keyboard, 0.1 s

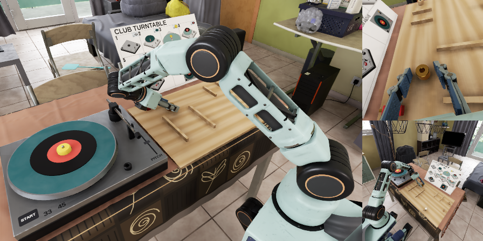R -38 545 777, 53 64 56, 72 1 -69, 56. Base. Camera 583, 1 63 78, 100 -2 0

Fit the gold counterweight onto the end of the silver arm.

> x40
